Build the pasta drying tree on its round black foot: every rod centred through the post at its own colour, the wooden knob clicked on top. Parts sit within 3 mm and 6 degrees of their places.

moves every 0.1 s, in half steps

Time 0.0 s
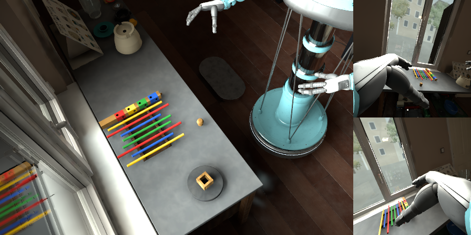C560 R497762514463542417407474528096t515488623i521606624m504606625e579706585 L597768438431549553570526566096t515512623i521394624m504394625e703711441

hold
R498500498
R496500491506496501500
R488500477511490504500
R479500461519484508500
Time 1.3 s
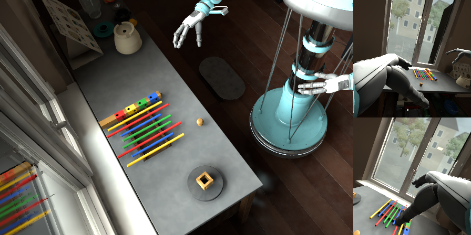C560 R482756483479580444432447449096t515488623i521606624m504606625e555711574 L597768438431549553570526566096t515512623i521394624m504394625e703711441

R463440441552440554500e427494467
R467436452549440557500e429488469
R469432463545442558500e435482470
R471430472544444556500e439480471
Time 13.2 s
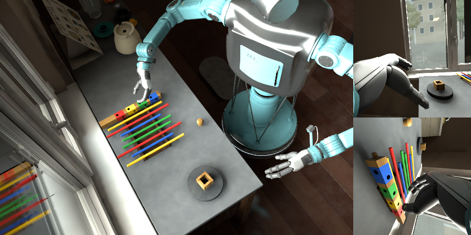C560 R417823470438571465549500413040t515519624i524574625m507574625e469785567 L558800366421561510548550572096t515512623i521394624m504394625e670762404

R498502500 L489494475496494491500
L492498478496494491500
hold
hold
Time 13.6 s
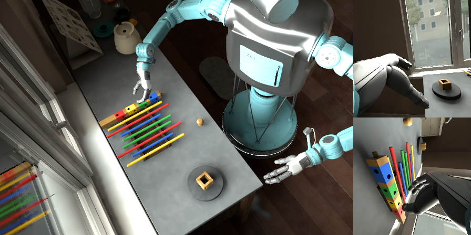C560 R416823470438571465549500413040t515519624i524574625m507574625e469785567 L556800362424565506548550572096t515512623i521394624m504394625e668760401

hold
hold
hold
R486518489
R472536478
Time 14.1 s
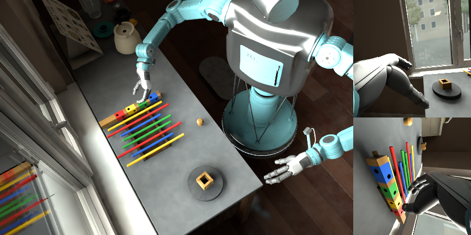C560 R415825469439571465549500413040t515519624i524574625m507574625e469786566 L557800362424565506548550572096t515512623i521394624m504394625e668760401

R463544472
R461546471
R464542476
R469536481
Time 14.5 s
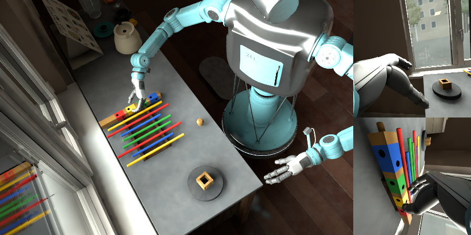C560 R407834463439571465549500413040t515519624i524574625m507574625e466791556 L556800362424565506548549572096t515512623i521394624m504394625e668760401

R476528487
R482520490
R491510494
R498506500
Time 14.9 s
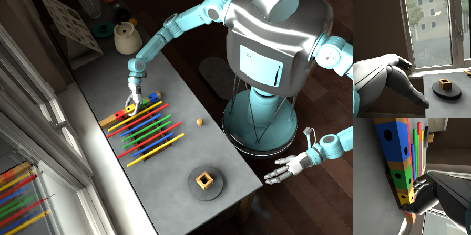C560 R403838461439571465549500413039t515519624i523572625m507574625e465794551 L556800362424565506548549572096t515512623i521394624m504394625e668760401

R500504500i501503500
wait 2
Ri501504501
Ri501505501
hold
Rt500503500i500500501m500497500
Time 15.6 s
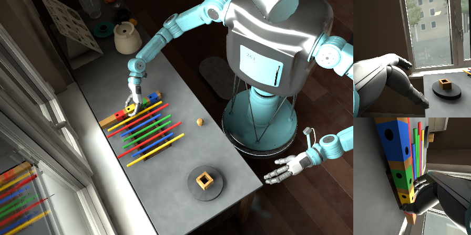C560 R403839461438571465549500413039t515519624i524572625m507574625e465794551 L556800362424565506548549572096t515512623i521394624m504394625e668760401

Rt500505500i500496500m500495500
Ri500495500m500495500
Rt500504500i500494500m500495500
Rt500499500i500495500m500495500
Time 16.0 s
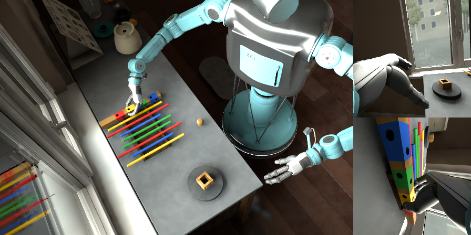C560 R403839461439571465549500413029t515524624i524567626m507568625e465794551 L556800362424565506548549572096t515512623i521394624m504394625e668760401

Ri500497500m500495500
Ri500500499m500495500
Ri500498500m500499500
Rt501511498i499494499m500497498
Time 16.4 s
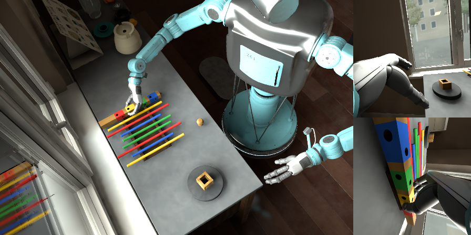C560 R403839461439571465549500413029t515522624i524565625m507565626e465794551 L556800362424565506548549572096t515512623i521394624m504394625e668760401

Rt502521495i499490497m499493496
Rt502527492i498487496m499489495
hold
Ri498487496m500489496
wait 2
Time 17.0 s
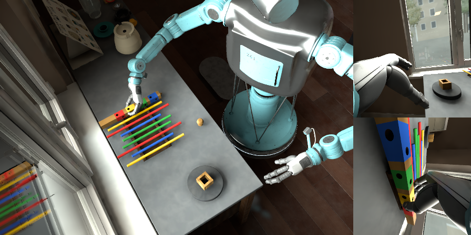C560 R403839461439571465549500413025t515525624i524564625m507564625e465794551 L556800362424565506548549572096t515512623i521394624m504394625e668760401

R500472500499502494500
R500444498499508487500
R507420487496514481500
R522412474495518473500
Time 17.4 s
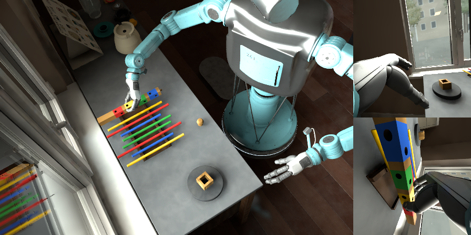C560 R405827459444577468542493410025t515525624i524564625m507564625e462790552 L556800362424565506548549572096t515512623i521394624m504394625e668760401

R541418451493522466500
R559432431492526462500
R570444417490526459500
R575450413490528459500
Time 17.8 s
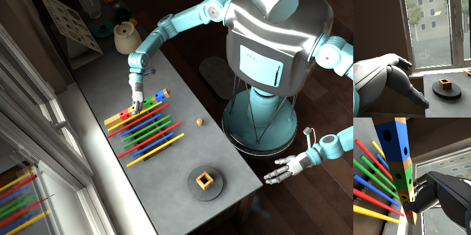C560 R418813444462588472521479405025t515525624i524564625m507564625e459789545 L556800362424565506548549572096t515512623i521394624m504394625e668760401

R577454412492528458500e503534419
R577456412490526457500
R576456411490526459500
R575456413490526459500
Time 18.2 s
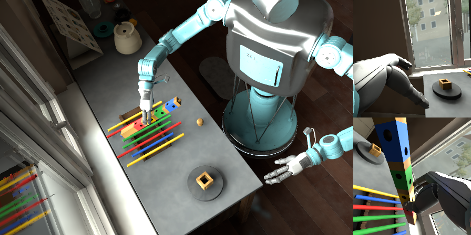C560 R435804426485595472494471404025t515525624i524564625m507564625e460795527 L556800362424565506548549572096t515512623i521394624m504394625e668760401

R575456413490528459500
R577458416492528458500
R577458416492526458500
R575458413492526460500
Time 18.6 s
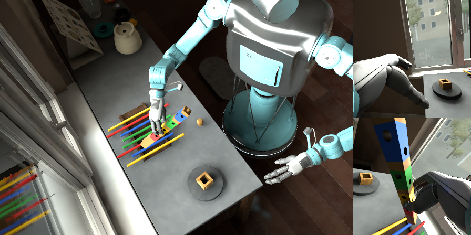C560 R453795407508594468466472410025t515525624i524564625m507564625e465798506 L556800362424565506548549572096t515512623i521394624m504394625e668760401

R575458413492528460500
R577458416490528459500
R577460416490526459500e530480425
R577460416492526460500e504460440
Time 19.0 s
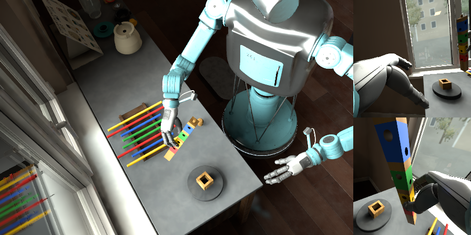C560 R470787388528587459442481421025t515525624i524564625m507564625e473796487 L556800362424565506548549573096t515512623i521394624m504394625e668760401

R574460417492528460500e495450446
R576464418490528459500e501448447
R571478423492524462500e506454452
R561496433492522468500e510464461
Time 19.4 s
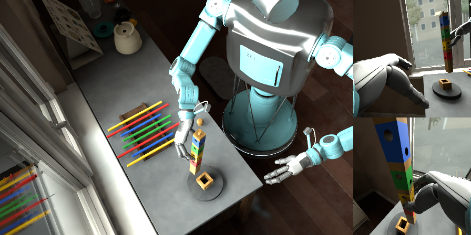C560 R486780371542574448425497434025t515525624i524564625m507564625e474785476 L556800362424565506548549572096t515512623i521394624m504394625e668760401

R537522461496514481500e510492484
R513542488t504525492i498486495e507514506
R500546500498500498500
R498532502
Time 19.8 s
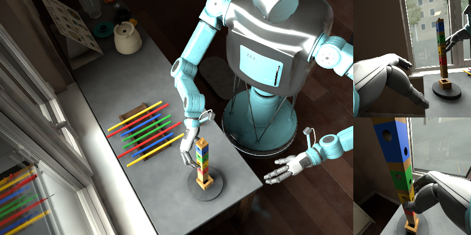C560 R490788367544571445422500437024t515525624i524563625m507564625e475786474 L556800362424565506548549572096t515512623i521394624m504394625e668760401

R500518502
hold
hold
R500498500
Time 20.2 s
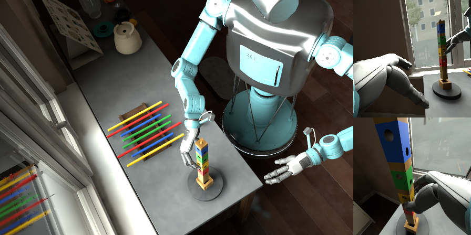C560 R490789368544570445422500437024t515525624i524563625m507564625e476787475 L556800362424565506548549572096t515512623i521394624m504394625e668760401

hold
hold
R500504498503504496500
R502508498505508495500
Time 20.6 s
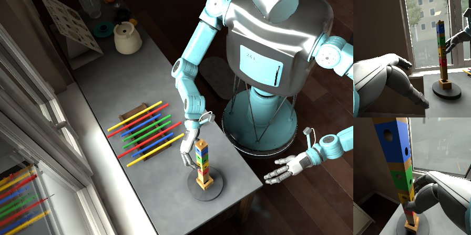C560 R490790367544571445421502439024t515525624i524563625m507564625e476787475 L556800362424565506548549572096t515512623i521394624m504394625e668760401

R502512498
R502516500
R500518500
R500516500
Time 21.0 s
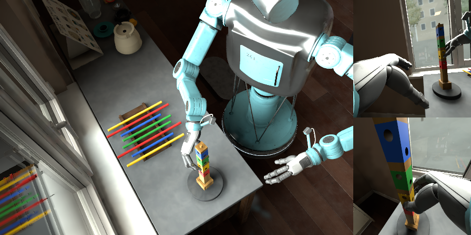C560 R490793367544571445420503440024t515525624i524563625m507564625e477788475 L556800362424565506548549572096t515512623i521394624m504394625e668760401

R500508500
hold
Rt505525492m498488495
hold
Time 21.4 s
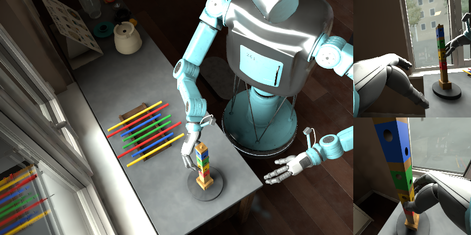C560 R490794367544571445420503440024t515525624i524563625m506564625e478789475 L556800362424565506548549572096t515512623i521394624m504394625e668760401

hold
R500512502
R500526502
R500532502500500498500
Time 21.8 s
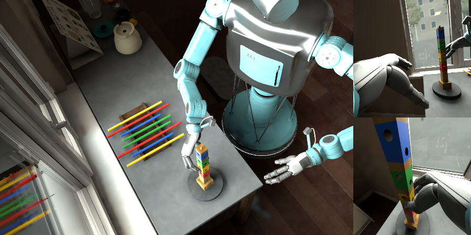C560 R490797367544571445420503440024t515524624i524563625m506564625e478790476 L556800362424565506548549572096t515512623i521394624m504394625e668760401

R500530502
R500526500
R500522500
hold
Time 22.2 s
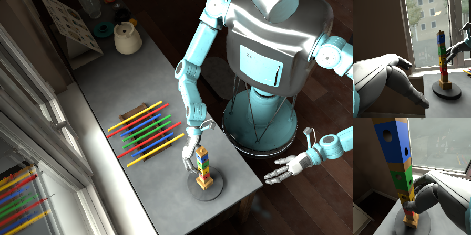C560 R490803367544570445420503440024t515524624i524563625m506564625e479793478 L556800362424565506548549572096t515512623i521394624m504394625e668760401

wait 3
Rt504526492m500489496
hold
R500500500
hold
R500502500t503520495i498490497m499492497
Rt501507499i499497499m500497499
Rt500499500i500501500m500501500
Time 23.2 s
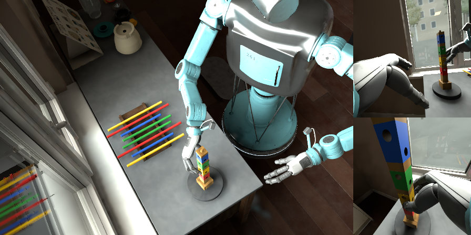C560 R490803367544570445420503440026t515523624i524564625m506564625e479793478 L556800362424565506548549572096t515512623i521394624m504394625e668760401

Rt500499500i500501500
Rt500499500i500502500m500502500
Rt500498500i500502500m500502500
Rt500495500i500507500m500507500
Rt500491500i500512500m500512500
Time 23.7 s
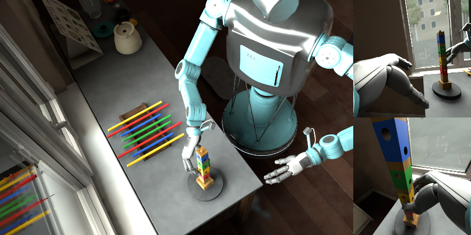C560 R490803367544571445420503440037t515519624i524570625m506570625e479793478 L556800362424565506548549572096t515512623i521394624m504394625e668760401

Rt500493500i500511500m500511500
Rt500497500
hold
hold
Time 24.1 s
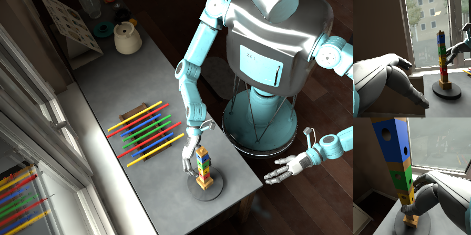C560 R490803367544570445420503440050t515514624i524579625m506579625e479793478 L556800362424565506548549572096t515512623i521394624m504394625e668760401

hold
hold
R489482514t500508500i500494500m500494500
R475464530500498502500t500513500i500489500m500489500
R460458547499492506500t500513500i500488500m500488500e452488535
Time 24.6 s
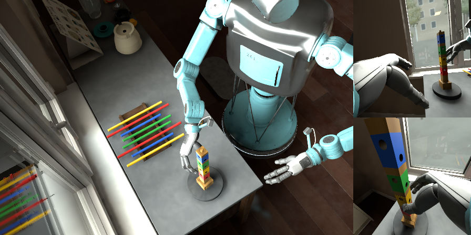C560 R487799370544571445420503440038t515521625i524573626m506574625e477792480 L556800362424565506548549572096t515512623i521394624m504394625e668760401

R449466561500484510500t500511500i499488500m500488500e438486551
R441492567500468520500t500505499i499497499m500497499
R437522569500454531500t500500499i500498500m500499500
R436538571499448535500t500500499i500499500m500499500
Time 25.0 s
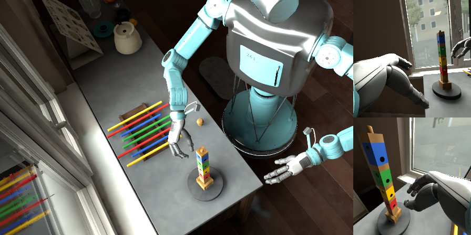C560 R475797384544577454436492424020t515530624i524564625m506565625e463790493 L556800362424565506548549572096t515512623i521394624m504394625e668760401

R437540569499448533500t501509498i499494499m500494499
R437540569499448533500t500499501i500498500m500498500
R439540567499448535500t500499501
R439542569499448535500t500507498i500495499m500496499
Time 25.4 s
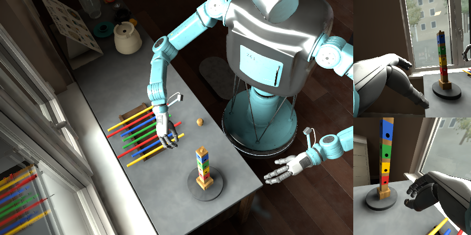C560 R462806400538587469472479406016t515531624i524561625m506562625e454785508 L556800362424565506548549572096t515512623i521394624m504394625e668760401

R441542569499448535500t500500501i500501500m500499500
R441540569499448535500t500504499i500498499m500498499
R441542567499448535500t500497501i500503501m500502501
R441546567499448535500
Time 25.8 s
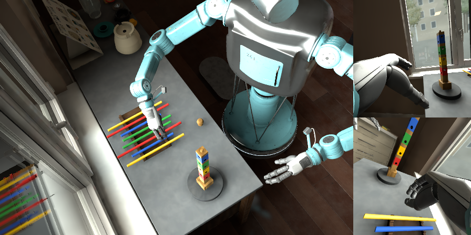C560 R448816415524595480514476404010t516535623i524560625m506560624e451782515 L556800362424565506548549572096t515512623i521394624m504394625e668760401

R445552566499450535500
R456560554500458529500
R468562536500470518500
R484552519500484510500
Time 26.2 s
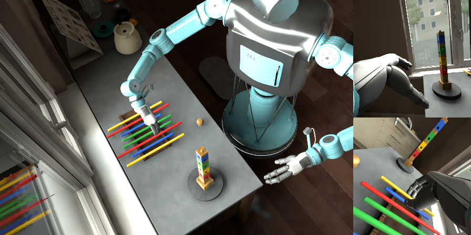C560 R438828426511598485546481413014t515533624i523561626m506561625e451783516 L556800362424565506548549572096t515512623i521394624m504394625e668760401

R494536507
R500518500
hold
hold
